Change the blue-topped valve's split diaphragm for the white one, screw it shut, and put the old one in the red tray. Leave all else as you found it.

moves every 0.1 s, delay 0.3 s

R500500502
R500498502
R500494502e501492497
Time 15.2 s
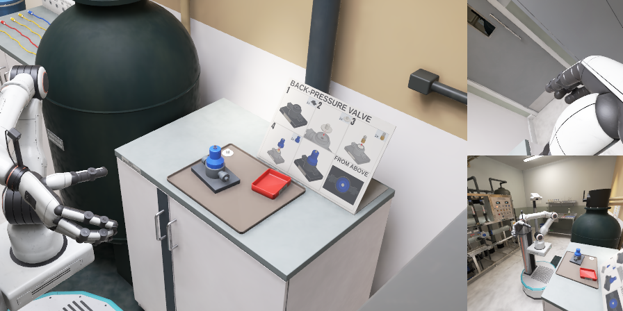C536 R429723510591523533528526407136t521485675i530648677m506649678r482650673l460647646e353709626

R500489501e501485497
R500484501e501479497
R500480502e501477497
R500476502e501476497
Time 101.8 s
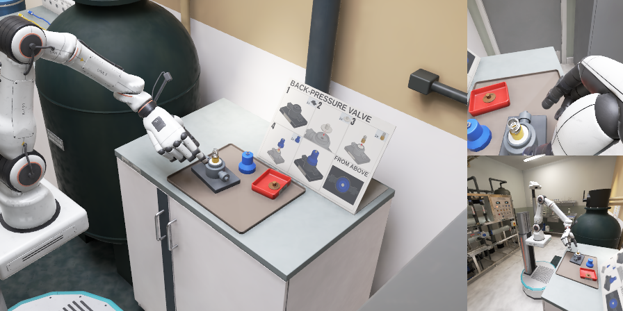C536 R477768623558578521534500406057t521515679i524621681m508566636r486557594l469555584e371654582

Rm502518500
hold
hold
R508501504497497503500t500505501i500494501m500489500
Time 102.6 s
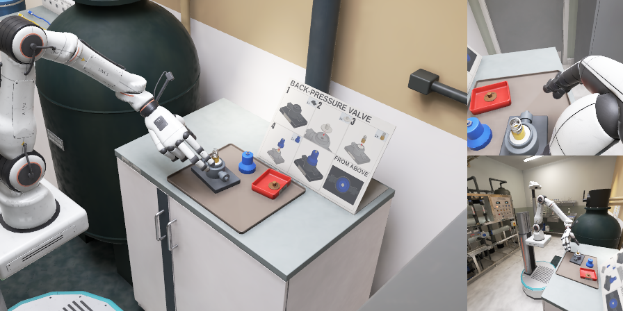C536 R479769624555581521537498407134t521487676i534642679m509643678r486557594l469555584e372654583

R527502511492489511500t500513500i500489500m500488500
R527502510491489511500t500514500i500488500m500488500
R527502510491488511500t500512500i500488500m500488500
R526503510492488511500t500510500i500488500m500488500
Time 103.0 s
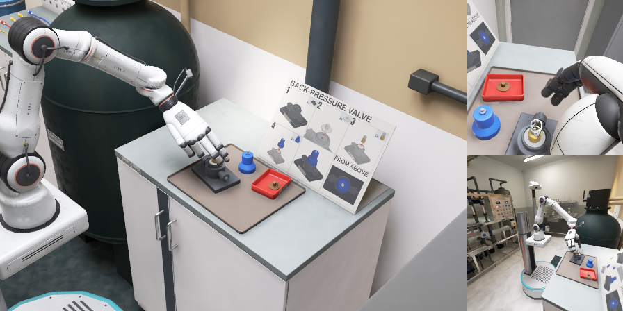C536 R489770628538591519552496415105t522504676i533632678m509628678r486557594l469555584e378656586

R527503510492489511500t500510500i500488500m500488500
R527503511492488511500t500509500i500488500m500495500
R526503511492489510500t500507500i500495500m500495500
R522503510493490509500t500502500i500495500m500496500
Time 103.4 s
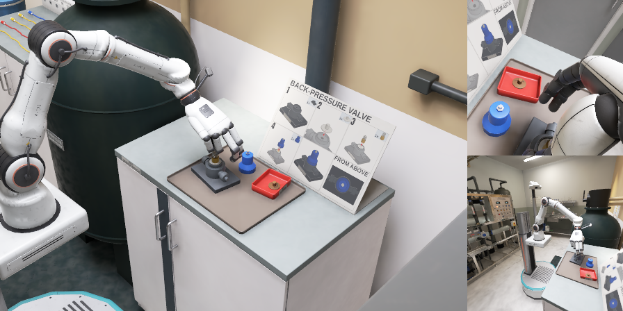C536 R499772632518598511567496426074t521519677i533616678m509613678r486557594l469555584e388660590

R517503508494492507500t500502500
R510502505i500497500m500499500r500500499
Rt500501500m500499500r500501500
Rt500502500i500498500m500498500r500500499
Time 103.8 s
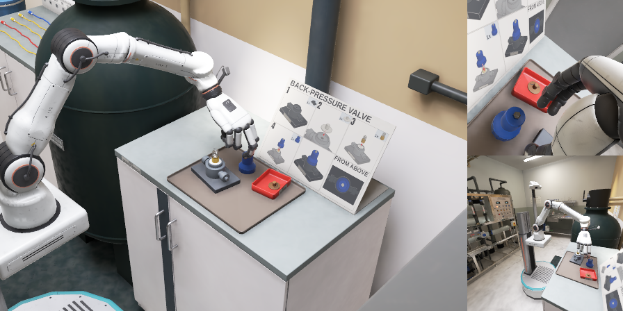C536 R509773635501600501578500438059t522526677i533607678m509606678r486557594l469555584e399668596

Rt500501500i501500500m500499500r500500501
Ri500501500r500499500
Ri500501500m500501500r500500501
Rr500501500e502495500
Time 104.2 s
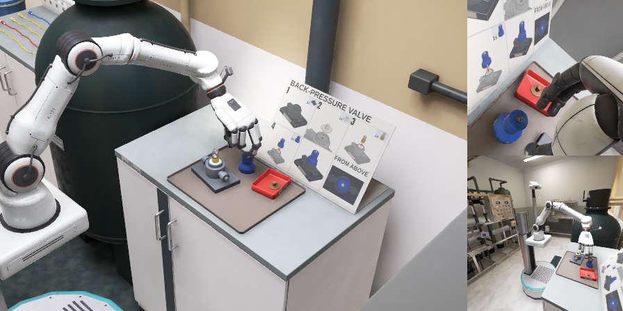C536 R511773636500600500580500440055t522528677i533604678m509604678r486557594l470555584e402670597

R500501502e504490501
Re505488502
Re506488502
Re506487502
Re506486502
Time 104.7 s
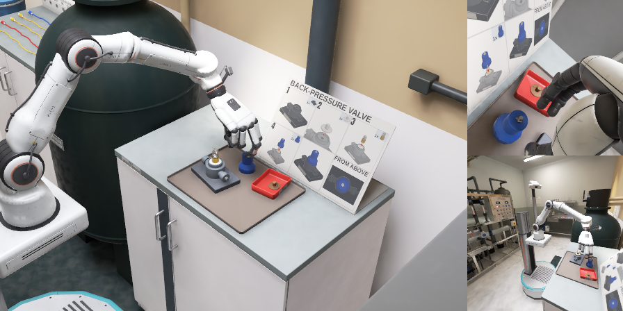C536 R511773636500600500580500440055t522528677i534605678m509605678r486557594l470555584e402668598

Re506488502
Re505490501
R501500502500499500500e504493501
Re502496500
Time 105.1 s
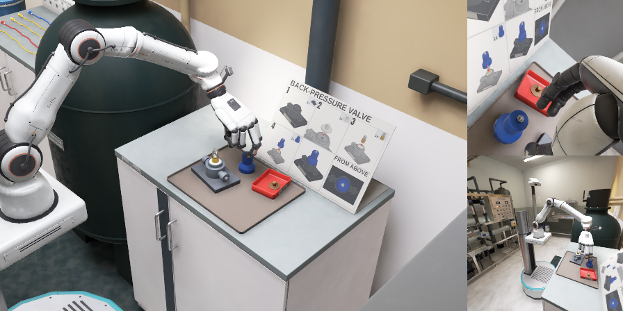C536 R510773636500600500580500440055t522528677i534605678m509605678r486558594l470555584e404662599

R500500501
hold
hold
hold
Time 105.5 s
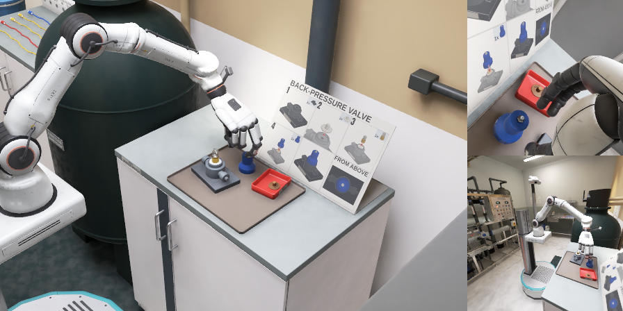C536 R511773636500600500580500440055t522528677i534605678m509605678r486558594l470555584e406659600

hold
R504503505
R508507509
R511513512
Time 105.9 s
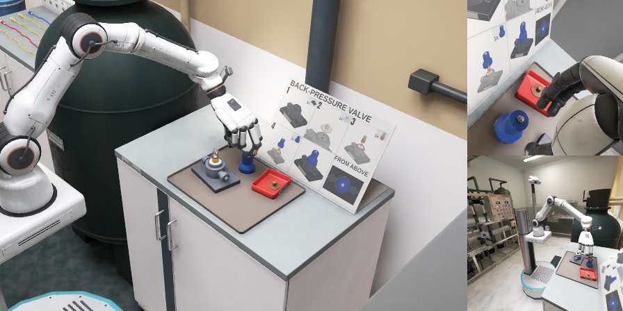C536 R511773636500600500580500440055t522528677i534605678m509605678r486558594l470555584e406659600

R512518513t500503500i500497500m500497500
R509521509t500505500i500495500m500495500
R503521505500500500500i500495500
R500518502t500504500i500495500m500495500
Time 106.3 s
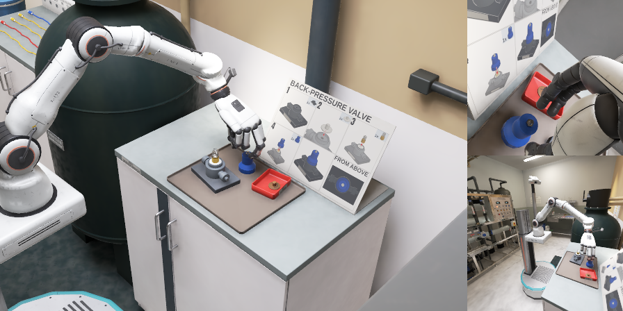C536 R514777639500600500580500440055t522528677i534605678m509605678r486558594l470555584e409663603

R500513501t500504500i500495500m500495500
R500507501500501500500i500495500m500495500
R500503501500501500500t499504500i500495500m500495500
Rt499504500i500495500m500495500
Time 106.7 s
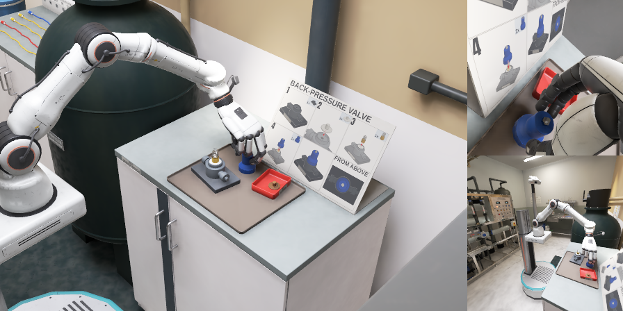C536 R515785641499600500580500440044t522533677i534599678m509599678r486558594l470555584e412668606

Rt500504500i500501500m500495500
Rt500504500i500502500m500495500
Rt501500500i500499500m500499500
Rt501512497i499491499m500495498r500500498l501500499
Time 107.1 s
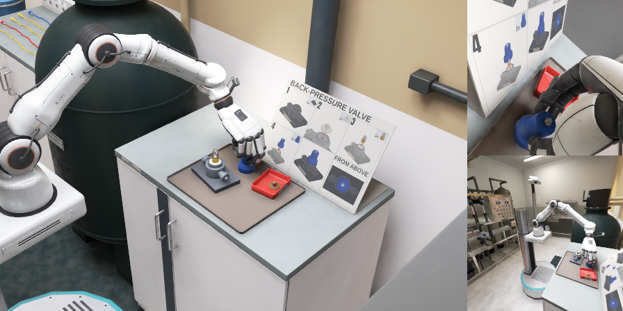C536 R516786641500600500580500439033t521538677i534593678m509593678r486558594l470555584e413669606

Rt502525492i498485496m499489495r500500496l501501496
Rt503536487i498482494m499483492r500500496
Rt502528491i498486495m499487494r500500496l501501496
R500499501i498486496m500487495r500500496l501501496
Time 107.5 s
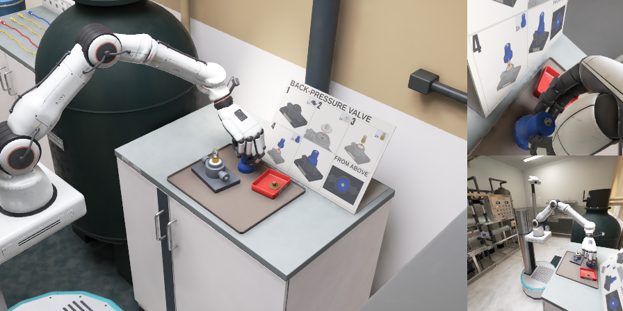C536 R516786641500600500580500439030t522540676i534592678m509591678r486558593l470555584e413669606

R499493501r500500496
R498485500500499500500r500501496l500501497
R495474498500497500500r500501496l500501497
R492465495500495500500
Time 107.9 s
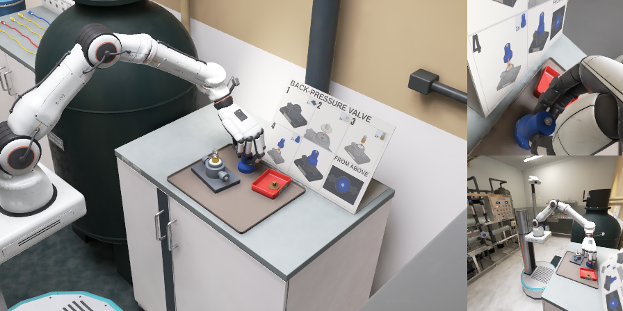C536 R516786641500600500580500439028t522542676i534591678m509590677r486557588l470557578e413669606

R489458493500492500500t502529491i498485496m499486495r499501496l500501497
R486455491499491500500t502532489i498483495m499484494l500501497
R484456489499489501500t503536487i497481494m499482493r499501497
R481460487499487501500t503538486m499481492r500502498l500501499
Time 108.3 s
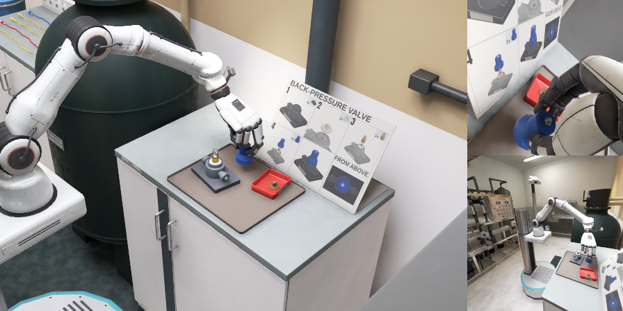C536 R513773639500600500583500444028t522542676i534591678m509590677r486558583l470558575e408662602

R478474485500486501500
R476486483500484501500r500502499
R475497482500483501500
R475502483500484500500
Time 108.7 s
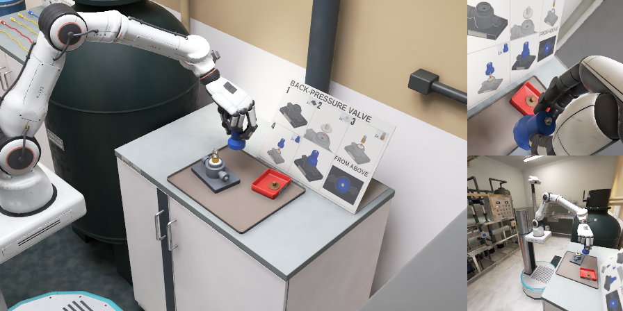C536 R506755633500600500592500460027t522542676i534591678m508590678r486560580l469559572e396649592

R475506483500484500500
R476507484499484501500
R481507487499487501500
R487506491500491500500
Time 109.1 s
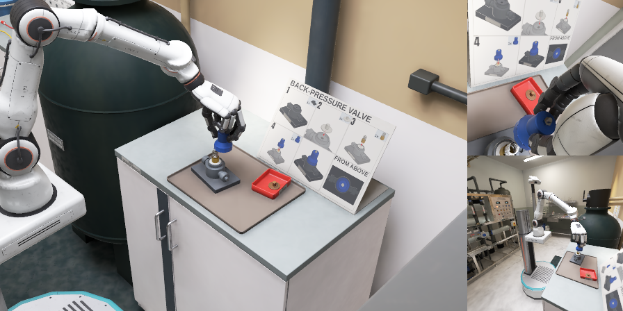C536 R495753625500600500599500484027t522542676i534591678m508590678r486561580l469560572e383641581

R493504496
R498501500500499501500
hold
Rt501531489i498484494m500485493r499501499l500500499
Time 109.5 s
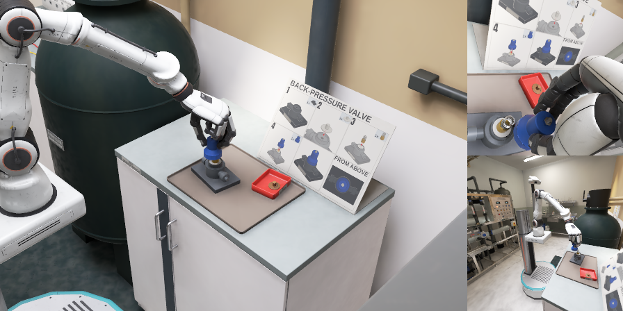C536 R488756619501600500600499502027t522542676i534591678m508590678r486561580l469560572e375638575

R500501503t500526492i498486496m500487495
R501501509
R503502516i498487496m500487495l501500500
R505508523
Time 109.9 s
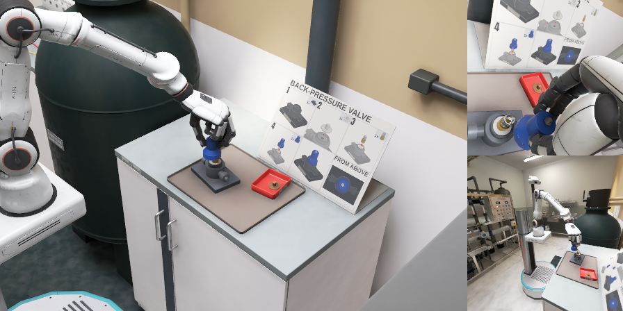C536 R488756619500600500600500502027t521542676i534590678m508590677r486561579l469560572e374638575

R506514525
R504523518
R502526507t503531489i497485495m500485493
R500523501t503535488i497483495m500483493
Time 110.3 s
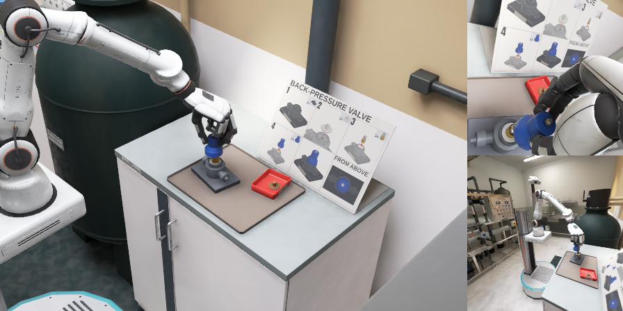C536 R489758626499600500600501502027t520541676i534590678m508590678r485562579l469560572e377639577

R499516501t504539486i497481494m499481492
R499512502t504536487i497483494m499483492
R500510501t503529490i497486495m499486494
R500507501t502527492i497487496m500487495
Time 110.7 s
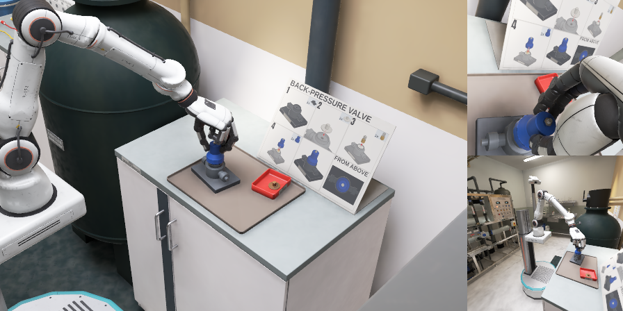C536 R490768629499600499600501502027t520542676i534590678m509590678r485562579l469560572e384642582

Rt503529491m500486495
Rt503533489i498485495m500485494
Rt504537486i498482494m500483492
Rt504539486m499482492
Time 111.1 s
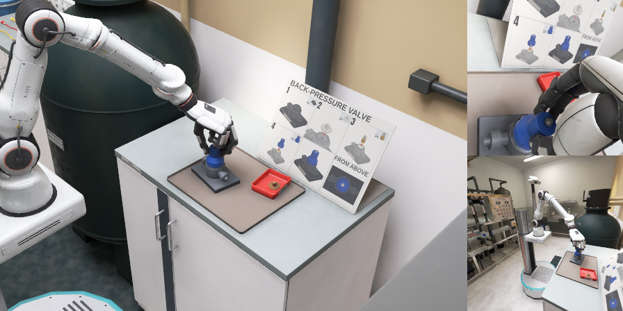C536 R490770629500600500600500502027t520541676i533590678m508590677r485562579l469560572e385642583

R499503501500500500500i497482494
R499503501500503500500
R499503501500520500500
R499503502500537500500
R500503502500547500500
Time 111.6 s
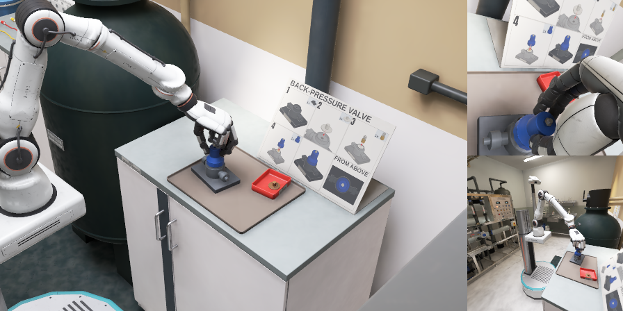C536 R490770629500600500600500502027t520542676i534590678m508590677r485562579l469560572e385642583

R500503502500549500500
R500503502499550501500
R500503502499551501500
R501503502500551501500
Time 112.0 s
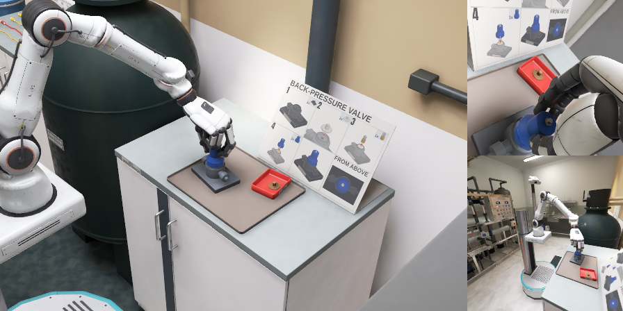C536 R490770629500600501590500457027t520542676i534590678m508590677r485562579l469560572e389645589

R501503502500553501500
R501503501500553501500t506539485
R501503501500554501500
R501503501501554501500
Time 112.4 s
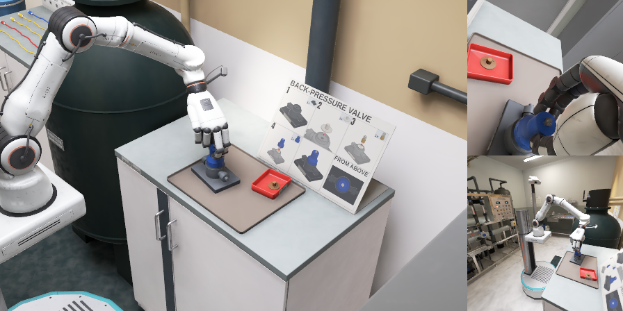C536 R490770629501600501536500407027t519542676i534590678m508590677r485562579l469560572e401657601

R501503501501554501500
R501503501501554501500
R501503501502554500500
R500503500502543500500t503522494i498490497m500489496
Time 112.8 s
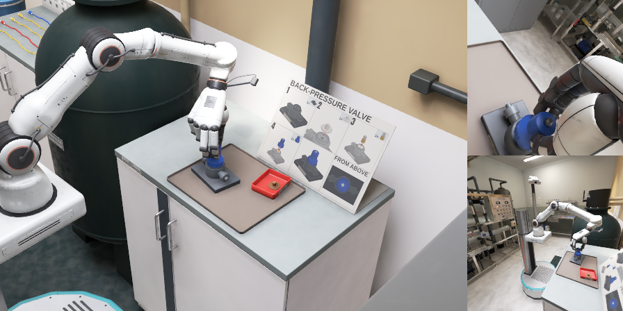C536 R490770629501600499458500409027t520542676i534590678m508590677r485562579l469560572e417674607

R500503500502524501500t500502500i500499500m500499500l500500501
R501503501t500499500i500501500m500501500l500500501
Rt500499500i500502500m500502500l501500500
R500503502500500500500t501499500i500502500m500502500l501500500
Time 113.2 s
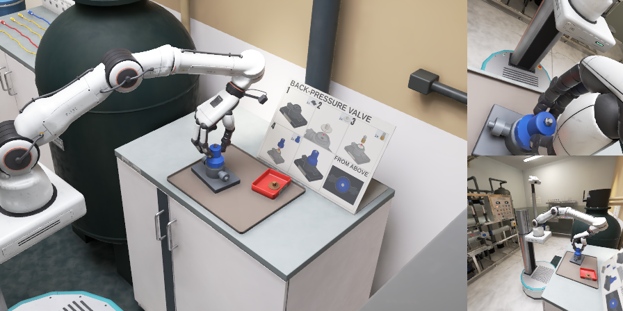C536 R490770629500600499407500462027t520542676i534590678m508590677r485562579l469560572e428685602

Rt501498500i500502500m500502500
Rt501493500i500507500m500506500r500499502l500499502
Rt501494500i500506500m501506500r501497508l501497507
Rt501496500i500504500m501504500r500498506l502495507
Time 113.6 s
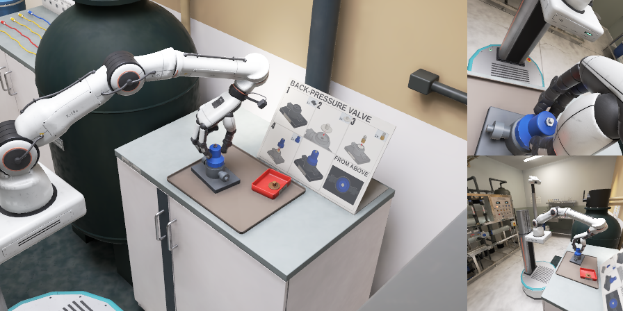C536 R490771628499600500405499468032t519539677i534592678m508593678r485562579l468560572e429686601

Rt501500500r500497509l501499505
Rr500498507l501500502
Rr500499506l501500502
Rr500500503l500500502
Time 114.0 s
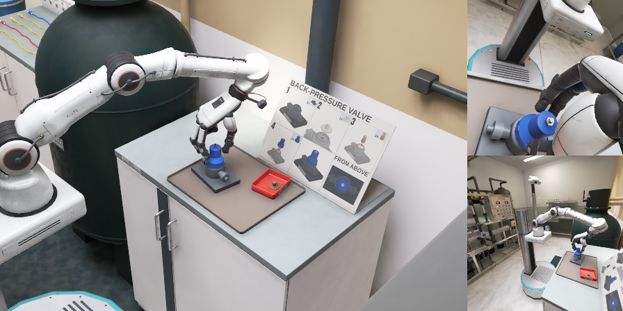C536 R490771629500600500405499468044t520533677i534599678m509599678r486559585l469557578e429686601

Rr500500502l500500502
R500500502500497500500i500501500l500500502
R499500502500480500500l501499503
R499500502500459500500l501500502
